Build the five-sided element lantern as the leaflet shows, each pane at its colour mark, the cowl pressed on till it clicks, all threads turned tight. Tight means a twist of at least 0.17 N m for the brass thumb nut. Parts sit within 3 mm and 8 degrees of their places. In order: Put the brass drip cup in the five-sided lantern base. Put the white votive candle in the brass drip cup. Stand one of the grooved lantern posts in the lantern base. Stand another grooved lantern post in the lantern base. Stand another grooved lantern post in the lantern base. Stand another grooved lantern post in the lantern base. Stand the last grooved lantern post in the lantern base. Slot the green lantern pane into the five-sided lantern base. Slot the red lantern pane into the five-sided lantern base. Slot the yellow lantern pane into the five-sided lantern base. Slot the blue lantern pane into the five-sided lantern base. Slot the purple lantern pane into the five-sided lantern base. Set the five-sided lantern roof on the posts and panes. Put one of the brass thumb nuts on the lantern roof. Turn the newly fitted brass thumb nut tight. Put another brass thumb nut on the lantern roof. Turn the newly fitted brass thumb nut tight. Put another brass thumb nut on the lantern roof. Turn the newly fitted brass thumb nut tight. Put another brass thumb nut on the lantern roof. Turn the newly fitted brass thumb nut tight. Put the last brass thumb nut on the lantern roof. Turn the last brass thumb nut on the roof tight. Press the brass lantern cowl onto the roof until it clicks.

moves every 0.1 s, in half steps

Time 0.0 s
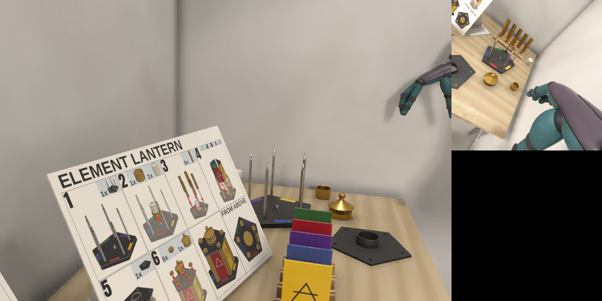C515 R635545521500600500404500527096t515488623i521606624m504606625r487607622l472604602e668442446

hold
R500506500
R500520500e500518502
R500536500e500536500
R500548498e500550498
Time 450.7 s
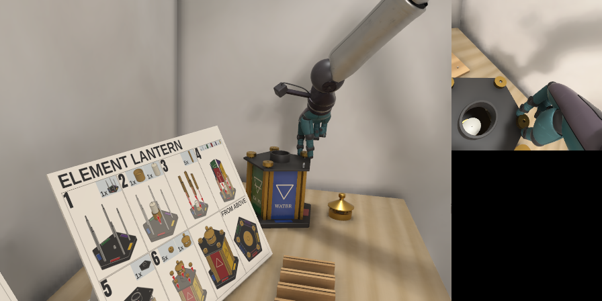C515 R555572516500600500502500600005t504529625i527555627m507545571r490542564l479541557e600460439

Rt510506498i493493496
Rt511507498i494492496
Rt510508498i494491497
Rt509509498
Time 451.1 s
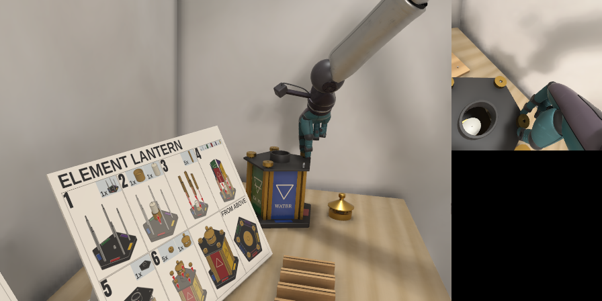C515 R555572516500600500502500600011t511526625i519559627m507545571r490542564l479541557e600460439

Ri498490497
Rt502498499i499501499
Rt501495499i500504499
Rt499495500i501504500
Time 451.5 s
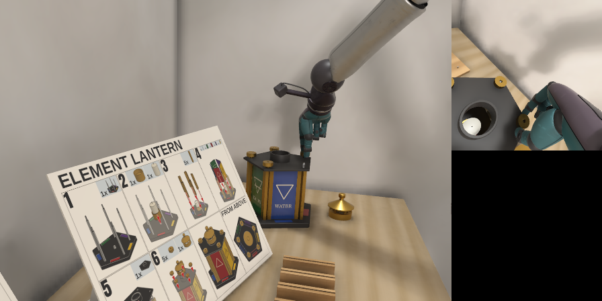C515 R555572516500600500502500600015t515523624i516561626m507545571r490542564l479541557e600460439

Rt494498500i506502500
Rt488502500i511498500
Rt486506500i513494500
Rt490508500i508493500
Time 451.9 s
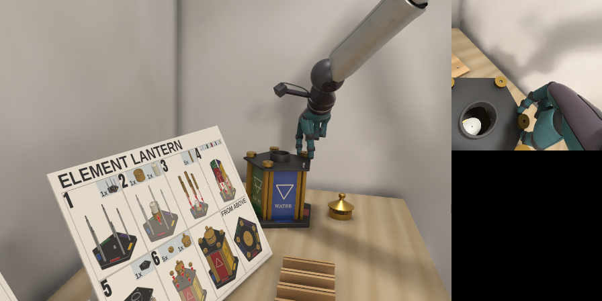C515 R555572516500600500502500600015t504523624i527561627m507545571r490542564l479541557e600460439

Rt498508500i502492499
Rt505510500i496490498
Rt508510499i494489497
Rt509506500i495492498
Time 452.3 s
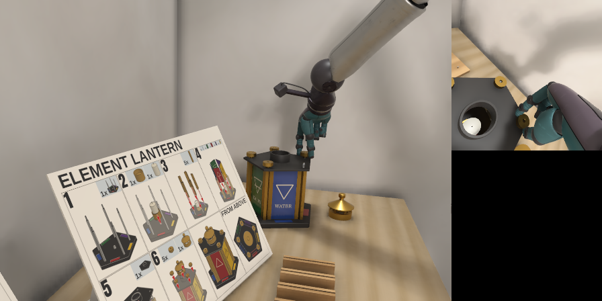C515 R555572516500600500502500600003t502531624i529553626m507545571r490542564l479541557e600460439

R502500500i495493498
Rt509505499i494493497
Rt510505499i494493497
Rt510506498i494493496
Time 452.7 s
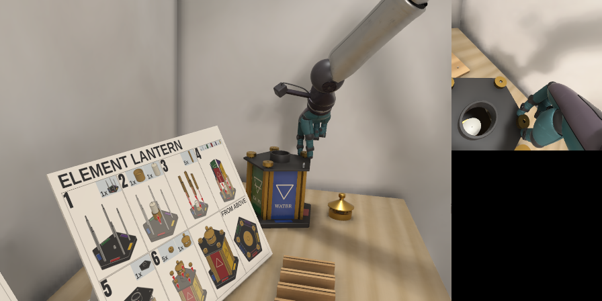C515 R555572516500600500502500600007t505528624i526555627m507545571r490542564l479541557e600460439

Rt511507498i494493496
Rt510508498i494492497
Rt509509498i495491497
Rt508510498
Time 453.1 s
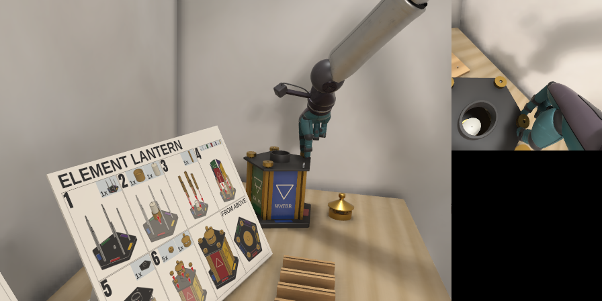C515 R555572516500600500502500600012t513525624i517559627m507545571r490542564l479541557e600460440

Rt503499500i498500500
Rt501496500i499504500
Rt500495500i500504500
Rt497497500i504503500
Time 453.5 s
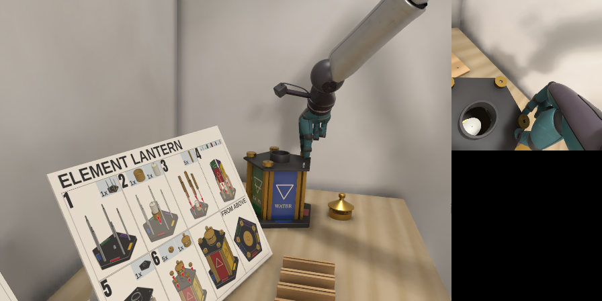C515 R555572516500600500502500600018t515521625i516563627m507545571r490542564l479541557e600460440

Rt491500500i510500500
Rt486505500i513495500
Rt487507500i511493500
Rt494508499i504492499
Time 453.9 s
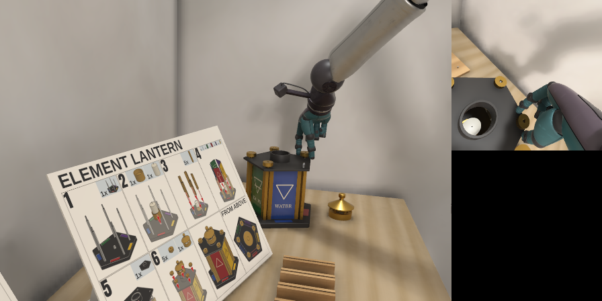C515 R555572516500600500502500600013t501524625i530559627m507545571r490542564l479541557e600460440

Rt503509499i498491498
Rt508510499i494489497
Rt509506500
Ri495493498
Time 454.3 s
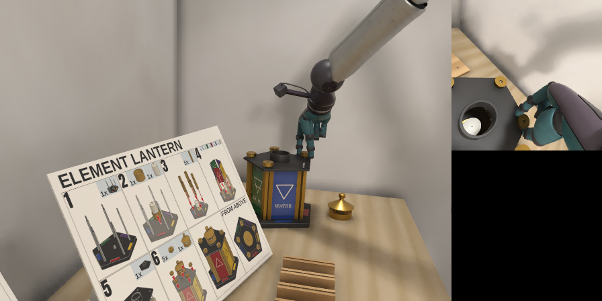C515 R555572516500600500502500600004t503530624i529553626m507545571r490542564l479541557e600460440

Rt509505500i495493498
Rt509506499i494493497
Rt510506499i493493497
Rt511506498i493493496
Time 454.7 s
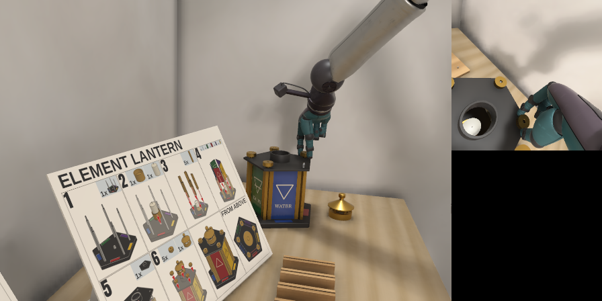C515 R555572516500600500502500600008t506527625i524557627m507545571r490542564l479541557e600460440

Rt511507498i494492497
Rt510509498i495491497
Rt508510498
Rt503500500i497500500
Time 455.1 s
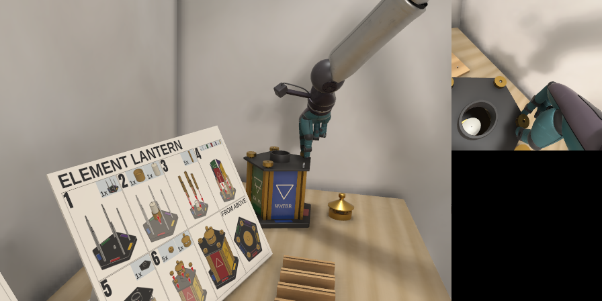C515 R555572516500600500502500600012t514525625i516559627m507545571r490542564l479541557e600460440

Rt502497499i499502499
Rt501495499i500504499
Rt499496500i502503500
Rt493499500i507501500
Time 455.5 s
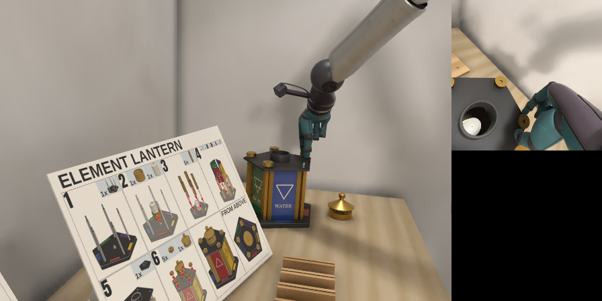C515 R555572516500600500502500600019t514520624i517563627m507545571r490542564l479541557e600460440

Rt487503500i512497500
Rt486507500i513493500
Rt491508500i507493500
Rt499509500i500492499
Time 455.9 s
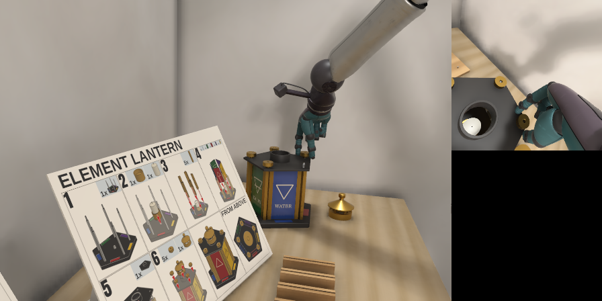C515 R555572516500600500502500600008t500527624i531557627m507545571r490542564l479541557e600460440

Rt506510500i495490498
Rt508510499i494489497
Rt509506500i495492498
Ri494493497
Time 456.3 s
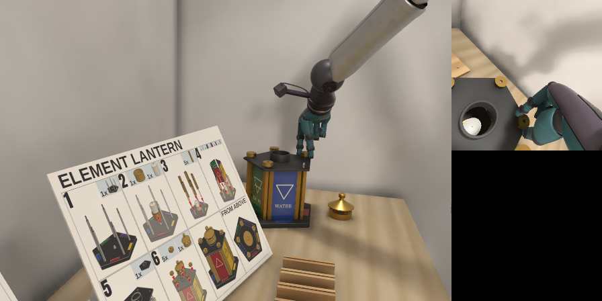C515 R555572516500600500502500600004t502530625i528553626m507545571r490542564l479541557e600460440

Rt509505499i494494497
Rt510506499i494494497
Rt511507498i495494497
Rt511508498i494494497
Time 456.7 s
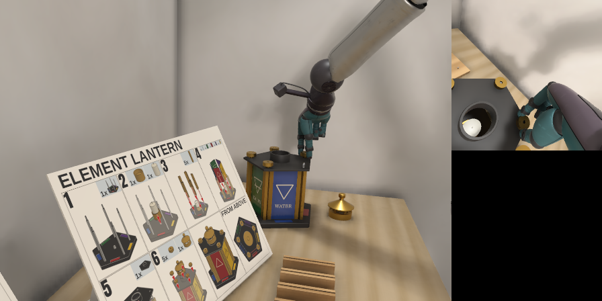C515 R555572516500600500502500600010t507525625i523555627m507545571r490542564l479541557e600460440

Rt511509498i495494497
Rt510511498i495493497
Ri498492497
Rt503500499i498503499
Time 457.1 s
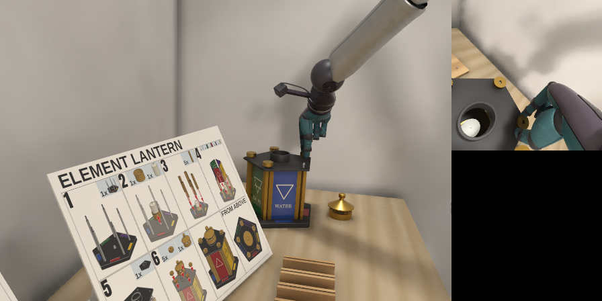C515 R555572516500600500502500600013t515523625i516557627m507545571r490542564l479541557e600460440

Rt501497499i499506500
Rt500497499i500506499
Rt495498500i504505500
Rt489502500i510500499
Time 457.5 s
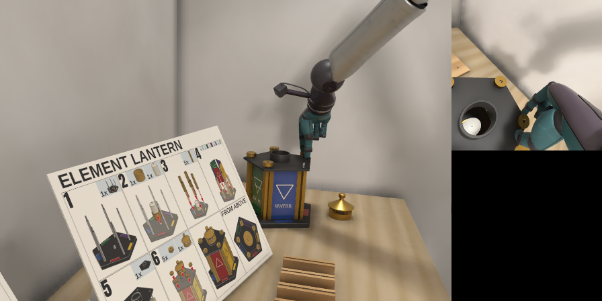C515 R555572516500600500502500600019t512520624i519563627m507545571r490542564l479541557e600460439

Rt486506500i514496500
Rt488508500i510494500
Rt496508500i504492499
Rt504509500i497490498
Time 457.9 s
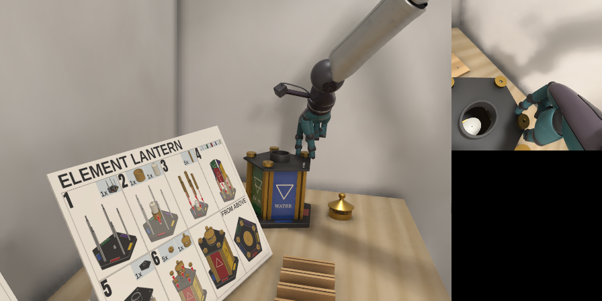C515 R555572516500600500502500600006t500529624i530555627m507545571r490542564l479541557e600460439

Rt508510499i493489497
Rt509506500
hold
Rt509505499i495493497
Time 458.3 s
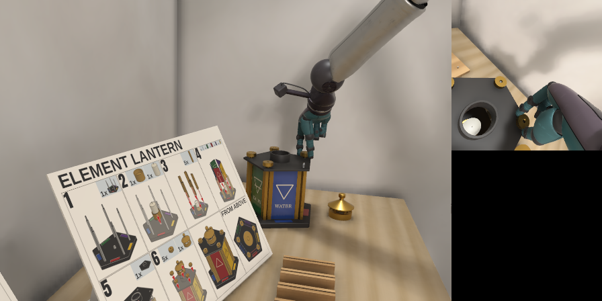C515 R555572516500600500502500600004t503530625i528554627m507545571r490542564l479541557e600460439

Rt509505499i494493497
Rt510506499i494493497
Rt511506498i494492496
Rt511507498i495492497
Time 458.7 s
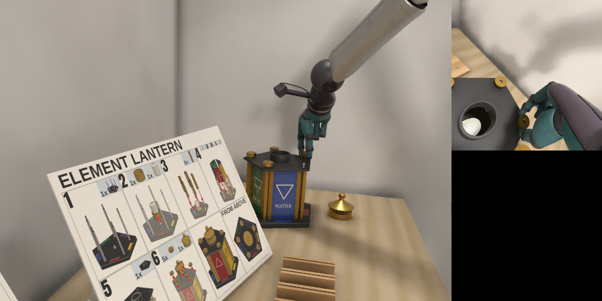C515 R555572516500600500502500600010t508526624i521558627m507545571r490542564l479541557e600460440

Rt510509498i495491497
Rt509510498
Rt503499500i497500500
Rt502497500i499503500
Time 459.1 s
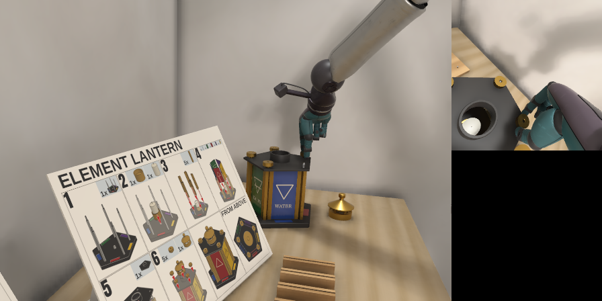C515 R555572516500600500502500600014t515524625i516561627m507545571r490542564l479541557e600460440

Rt501495499i500504499
Rt498497499i503503499
Rt491499500i508500500
Rt486504500i512496500
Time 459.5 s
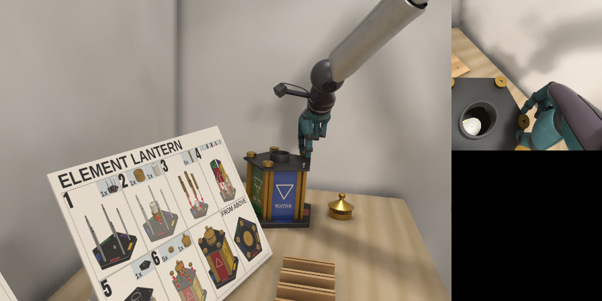C515 R555572516500600500502500600019t512520624i520563627m507545571r490542564l479541557e600460440

Rt487507500i512493500
Rt493508500i506493500
Rt501509500i500492499
Rt506510500i494489498
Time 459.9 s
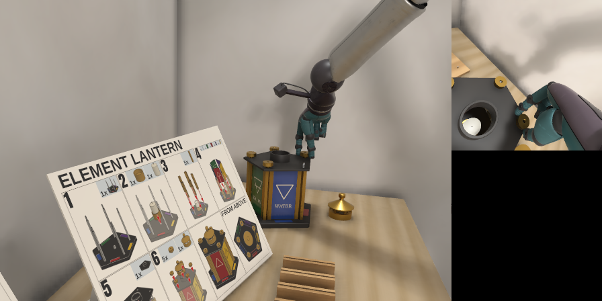C515 R555572516500600500502500600004t501530624i530554626m507545571r490542564l479541557e600460440

Rt508510499i493489497
Rt508506500i494493498
Rt509505499
Rt509505499i495493497
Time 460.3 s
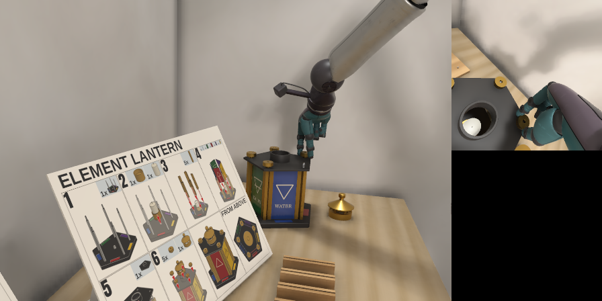C515 R555572516500600500502500600005t503530625i527554627m507545571r490542564l479541557e600460439

Rt510506499i495493497
Rt511506499i494494497
Rt512507498i494494496
Rt512509498i495493497
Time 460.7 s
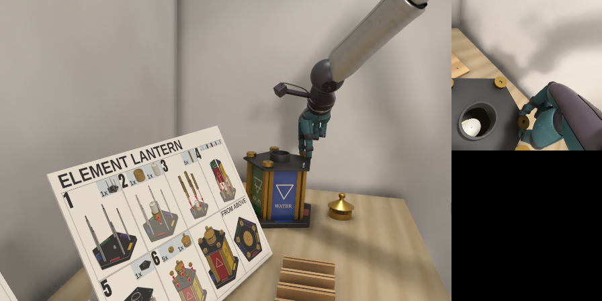C515 R555572516500600500502500600011t509525625i520558627m507545571r490542564l479541557e600460440

Rt510510497i496492496
Rt508510498
Rt503498500i498501500
Rt501495500i500504500
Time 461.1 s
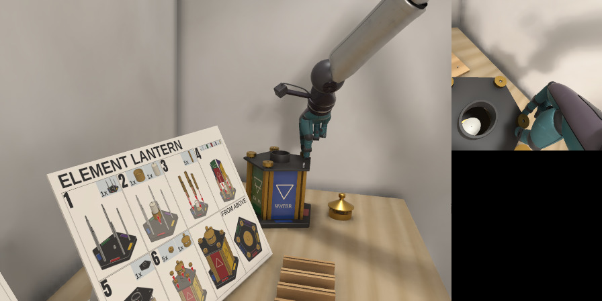C515 R555572516500600500502500600014t515524625i515561627m507545571r490542564l479541557e600460439

Rt499495500i501504500
Rt494498500i506502500
Rt488502500i511498500
Rt485507500i513494500
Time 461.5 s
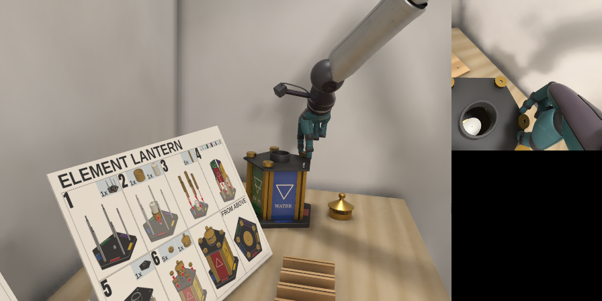C515 R555572516500600500502500600017t506522625i525562627m507545571r490542564l479541557e600460440

Rt490508500i509493500
Rt498508500i502492499
Rt505509499i496490497
Rt508510499i493489497
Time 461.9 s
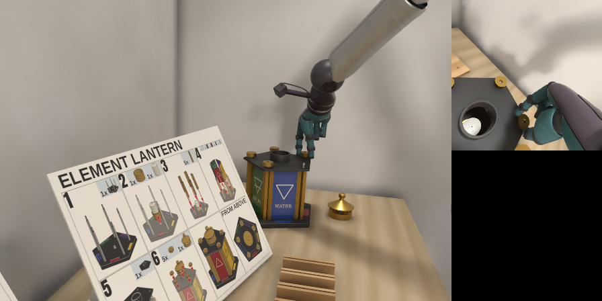C515 R555572516500600500502500600004t501530625i529554626m507545571r490542564l479541557e600460440

Rt509506500i495492498
Rt508505500i495493498
Rt509505499i495493497
Rt509505499i494493497
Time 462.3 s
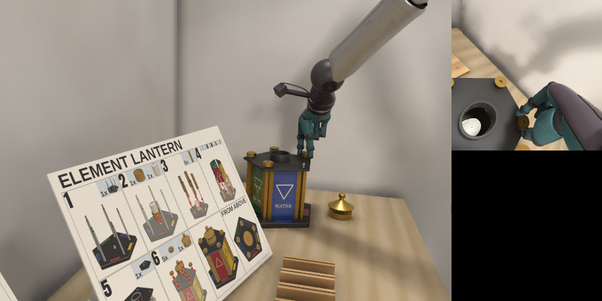C515 R555572516500600500502500600006t503528624i526554627m507545571r490542564l479541557e600460440

Rt511506499i494494497
Rt512507498i494494497
Rt512508498i494494497
Rt511510498i495493497
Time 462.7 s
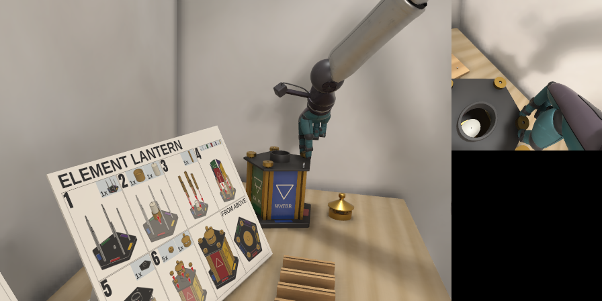C515 R555572516500600500502500600012t510523625i519557627m507545571r490542564l479541557e600460440

Rt509511498
Rt504501500i498503500
Rt502498499i499506499
R501500496t502497499i500506499
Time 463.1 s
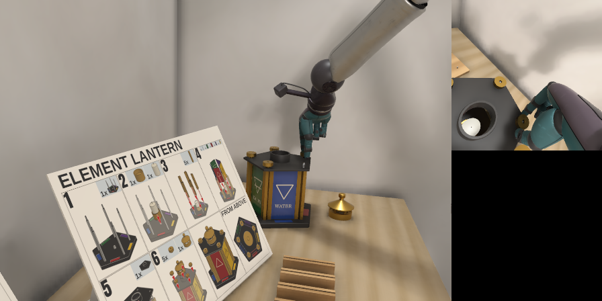C515 R555572516500600500502500600016t514522624i516561627m507545571r490542564l479541557e600460440

Rt498498499i504504499
Rt491501500i510500500
Rt486505500i513495500
Rt487507500i511493500
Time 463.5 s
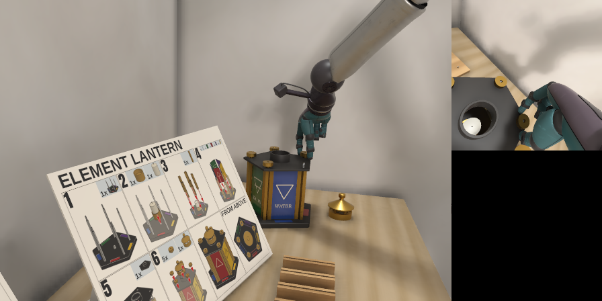C515 R555572516500600500502500600014t503523624i528560627m507545571r490542564l479541557e600460439

Rt494508500i504493500
Rt502509500i498491499
Rt508510500i494489498
Rt509506500i494491497
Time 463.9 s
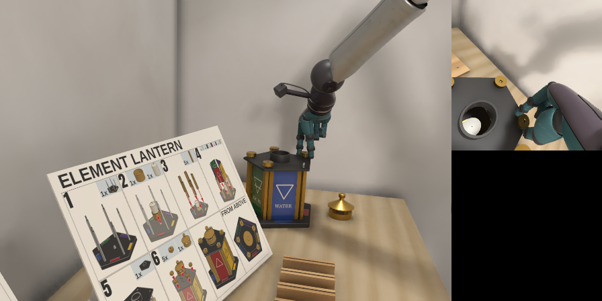C515 R555572516500600500502500600003t502531624i529553626m507545571r490542564l479541557e600460440

Rt508505500
Rt509505500i495494498
Rt510506499i495495497
Rt511506498i495495497
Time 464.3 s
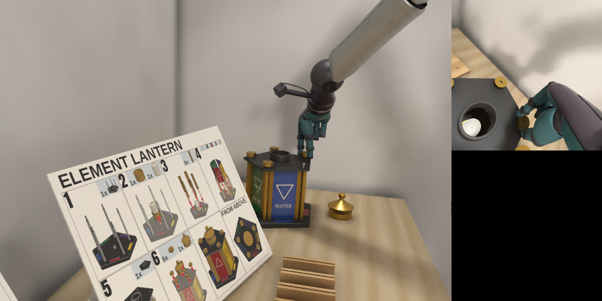C515 R555572516500600500502500600006t504528625i525554627m507545571r490542564l479541557e600460440

Rt511507498i494495497
Rt511508498i494494497
Rt511509498i495494497
Rt510511498i497493497
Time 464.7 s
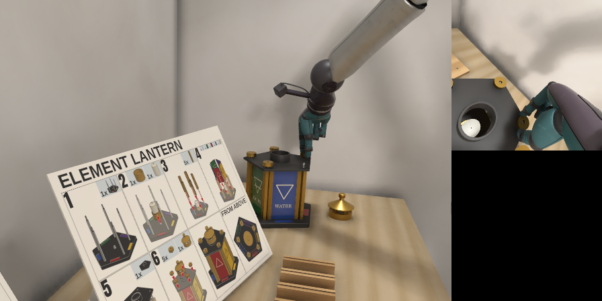C515 R555572516500600500502500600012t511524625i518557627m507545571r490542564l479541557e600460440

Rt505501500i497503500
Rt503499500i498505500
Rt502497499i499506499
Rt499497499i501505499
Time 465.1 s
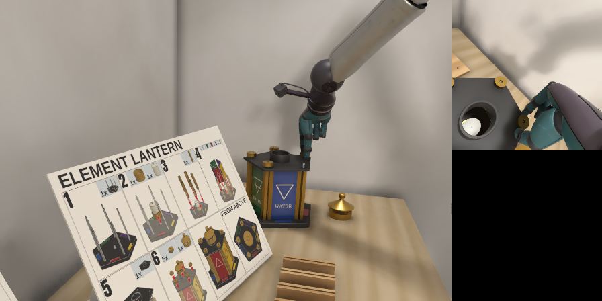C515 R555572516500600500502500600016t515521624i516561627m507545571r490542564l479541557e600460440

R502500498t493499500i507502499
Rt487503500i512498500
Rt486507500i513494500
Rt491508500i507493500
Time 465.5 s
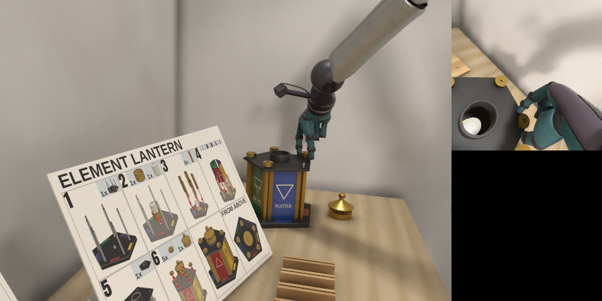C515 R555572516500600500502500600014t502523624i528560627m507545571r490542564l479541557e600460439

Rt500509500i501492499
Rt506510500i495490498
Rt508510499i493489497
Rt509505500i495492498
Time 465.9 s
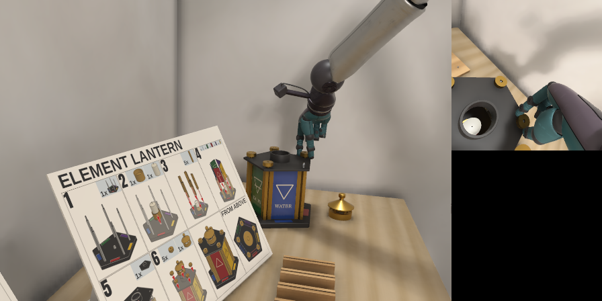C515 R555572516500600500502500600003t501531624i528554627m507545571r490542564l479541557e600460440

Ri495493498
Rt510505499i495493497
Rt510506499i494493497
Rt510506498i494493496
